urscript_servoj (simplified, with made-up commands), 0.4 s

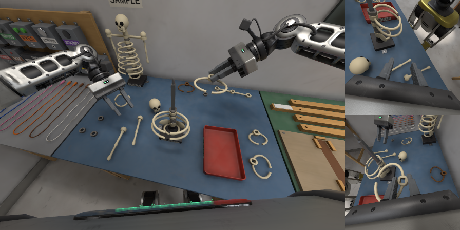R joints 89 63 -89 96 -48 61 -62, 475 -178 223, 9 76 -65, 99 -11 0, 26. L joints 75 43 -81 79 -56 97 -101, 409 158 137, -53 -48 -70, -67 74 0, 45. Torso joints 406. Base. Head -4 53. Camera 114 -5 471, 60 -4 -80, -6 -100 0
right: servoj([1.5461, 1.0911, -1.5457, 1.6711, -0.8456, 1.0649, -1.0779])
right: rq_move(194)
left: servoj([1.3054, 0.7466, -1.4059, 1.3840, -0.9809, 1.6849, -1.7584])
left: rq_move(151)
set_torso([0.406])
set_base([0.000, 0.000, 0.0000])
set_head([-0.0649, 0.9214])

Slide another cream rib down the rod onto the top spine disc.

right: servoj([1.7276, 1.0276, -1.5306, 1.8079, -0.8284, 1.0859, -0.8421])
right: rq_move(217)
left: servoj([1.2532, 0.9007, -1.4201, 1.3133, -1.0763, 1.7586, -2.0178])
set_base([0.000, 0.000, 0.0004])
set_head([-0.0650, 0.9199])
